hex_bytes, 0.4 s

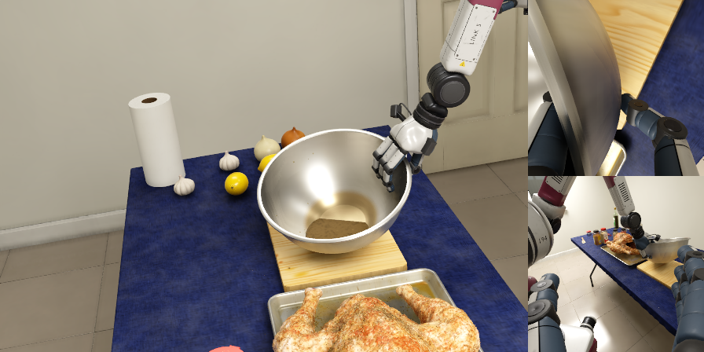R 545 478 1662, -44 7 -89, -90 0 44, 126, tips 0 -75 145, 23 74 147, 0 74 147, -23 74 147. L 173 706 1310, -51 86 7, 81 45 38, 0, tips 0 11 145, 23 -9 145, 0 -4 146, -23 -6 145. Camera 858, -6 45 89, 99 13 0

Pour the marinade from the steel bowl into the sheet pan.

8008008018008008000008008008008008008008008008008008008008847D477276E8F25A2FFF8007F17FA800800800800800800800800800
